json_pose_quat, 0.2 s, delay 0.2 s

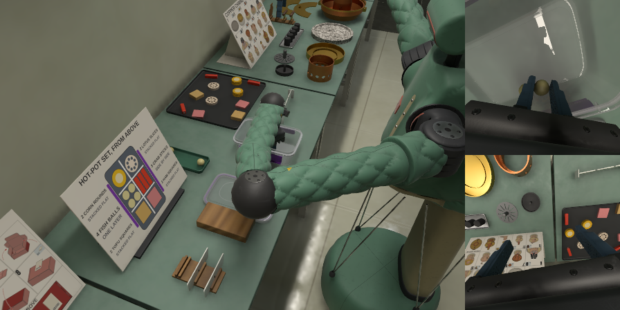R 653 -542 1157, 0 0 -100, 0 100 0, 110. L 573 53 855, 0 0 -100, -74 67 0, 26. Base. Camera 408 1195 1863, 19 -72 -67, -97 -26 0
{"right": {"position": [0.653, -0.542, 1.157], "rotation": [0.001, 0.000, -1.000, 0.000], "gripper": 0.110}, "left": {"position": [0.573, 0.053, 0.855], "rotation": [0.002, 0.408, -0.913, -0.001], "gripper": 0.026}, "base": [0.000, 0.000, 0.000]}

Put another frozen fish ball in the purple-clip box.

{"right": {"position": [0.653, -0.542, 1.158], "rotation": [0.000, 0.000, -1.000, 0.000]}, "left": {"position": [0.573, 0.053, 0.846], "rotation": [0.002, 0.407, -0.913, 0.000], "gripper": 0.041}}
